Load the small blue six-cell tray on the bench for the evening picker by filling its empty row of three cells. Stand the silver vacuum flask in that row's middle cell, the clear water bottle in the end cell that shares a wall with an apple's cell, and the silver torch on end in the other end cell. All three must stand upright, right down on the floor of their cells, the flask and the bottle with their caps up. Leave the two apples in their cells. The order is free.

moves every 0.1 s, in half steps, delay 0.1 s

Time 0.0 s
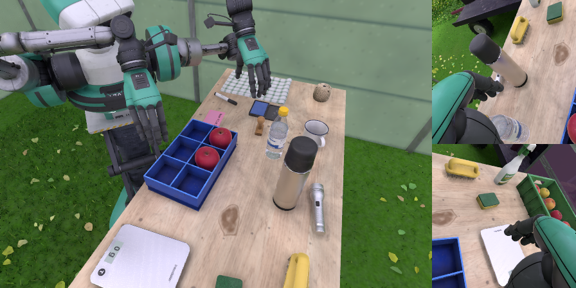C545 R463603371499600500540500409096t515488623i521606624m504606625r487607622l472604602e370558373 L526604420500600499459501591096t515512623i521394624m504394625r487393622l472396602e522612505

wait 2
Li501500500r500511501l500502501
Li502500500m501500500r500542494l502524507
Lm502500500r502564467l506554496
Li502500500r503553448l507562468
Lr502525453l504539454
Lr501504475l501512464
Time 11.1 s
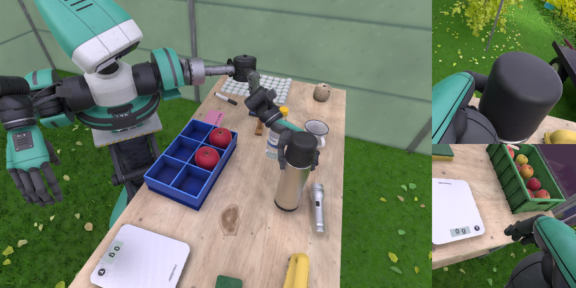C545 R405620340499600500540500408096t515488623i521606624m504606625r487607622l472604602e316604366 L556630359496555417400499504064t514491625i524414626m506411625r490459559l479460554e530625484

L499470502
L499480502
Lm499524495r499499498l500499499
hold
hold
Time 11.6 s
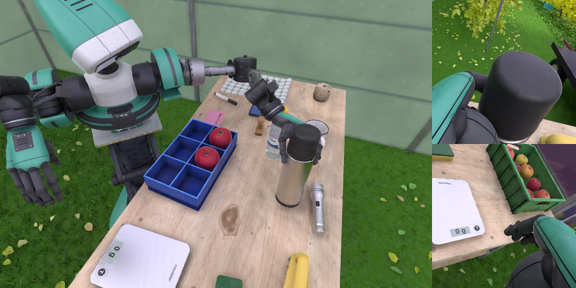C545 R405620340499600500540500408096t515488623i521606624m504606625r487607622l472604602e316604366 L556624360496555416400499504064t515491625i523414626m506411625r490458557l479459552e530625483

hold
L497496501
hold
hold
L499496502
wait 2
L489488507501506498500
L478476512501514498500
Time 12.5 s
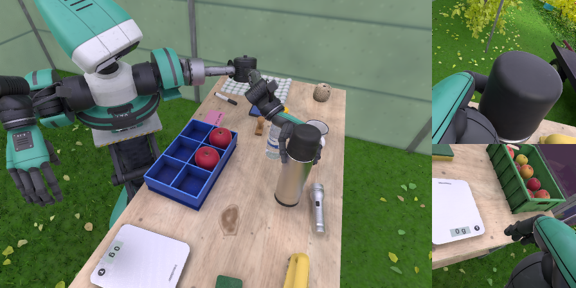C545 R405620340499600500540500408096t515488623i521606624m504606625r487607622l472604602e316604366 L556624360496555416400499504064t515491625i523414626m505411625r490458556l478459551e530625482

L464460520500524500500
L451450526500532500500
L445442529501536498500
L442440530501538498500
L439438531501538498500
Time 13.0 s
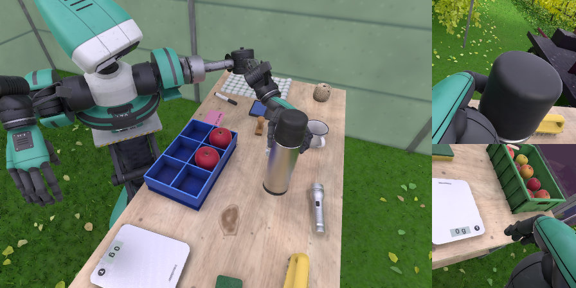C545 R405620341499600500540500408096t515488623i521606624m504606625r487607622l472604602e316604366 L545614365478556420404500527064t515491625i523414626m505411625r490458556l478459551e528619490

L439442531501538498500
L439450531501540498500
L436460531501540498500e497498512
Re501494503 L434474532501540498500t502456488m501523495r500499499l500499499
L432486531501540498500
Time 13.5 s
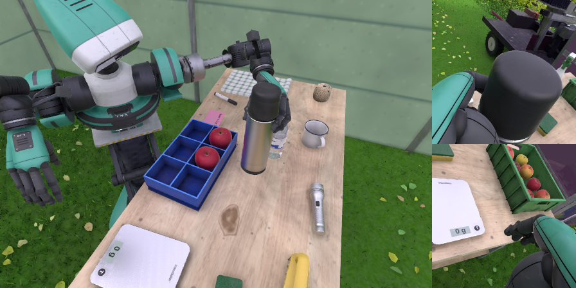C545 R405620341499600500540500408096t515488623i521606624m504606625r487607622l472604602e316604366 L527601373452557433419502559064t516491625i523414626m505411625r490458556l478459551e526616496

L432492531501538498500
L431494533503538499500
L431494533503540499500
L429494532500540500500
L429496532500540500500
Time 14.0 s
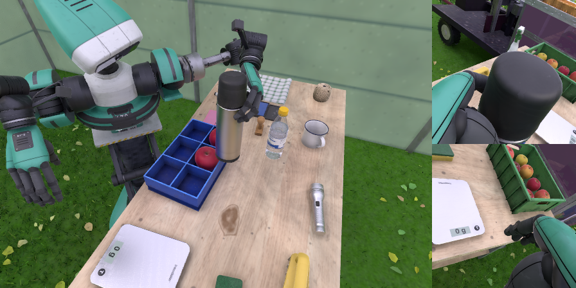C545 R405620341499600500540500408096t515488623i521606624m504606625r487607622l472604602e316603366 L508599383433559455445502584064t515491625i523414626m506411625r490457556l478458550e525615499

L429496532503540499500
L428494529503540499500
L428494529501540498500
L427496531501540498500
L430498530501538498500
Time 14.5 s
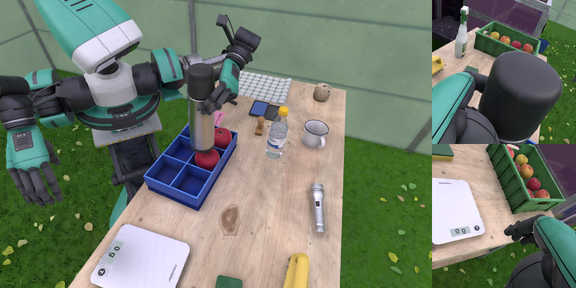C545 R405620341499600500540500408096t515488623i521606624m504606625r487607622l472604602e316603366 L488598392422560482479502598064t515491625i524414626m506411625r490457556l478458550e526616497

L437506527503538499500
L445518525503540499500
L459536522501538498500
L473548517501534498500
L484544511503526499500
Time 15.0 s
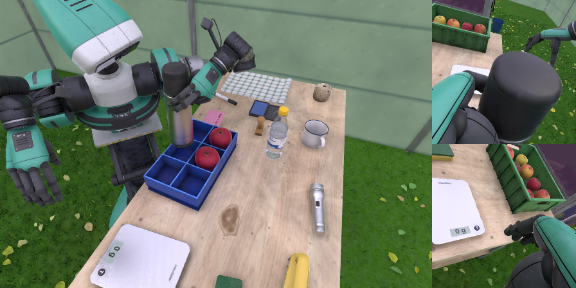C545 R405620340499600500540500408096t515488623i521606624m504606625r487607622l472604602e316603366 L472603400422562511514501599064t515491625i524414626m506411625r490457556l478458550e529618490

L490530508500518500500
L497514505
L499502502500502500500
L500498500
Lt504456489
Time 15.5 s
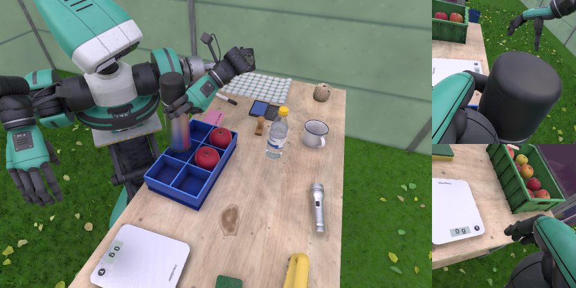C545 R405620341499600500540500408096t515488623i521606624m504606625r487607622l472604602e316603366 L469610402425562522529500596064t515491625i524414626m506411625r490457556l478458550e529619489

hold
hold
L502508504501498498500
L503522507500498496500
L501538506
L502550504
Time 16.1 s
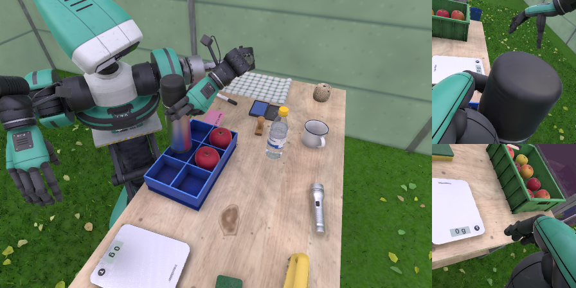C545 R405620340499600500540500408096t515488623i521606624m504606625r487607622l472604602e316603366 L470613402425563522528499596064t515491625i524414626m506411625r490457556l478458550e528619491

L503552502
L501544503
L499532502
L500520500
L500512500
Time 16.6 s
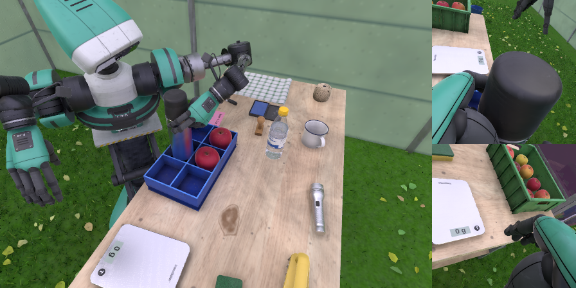C545 R405620341499600500540500408096t515488623i521606624m504606625r487607622l472604602e316603366 L470625403426563522528499596064t515491625i524414626m506411625r490457556l478458550e526616497

L500506500
L500502500
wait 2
L500502500t503466494i499516499m500518498
Lt501488500i500505500m500506500
L499500502t500501500i500499500m500499500
Lt499501500m500499500
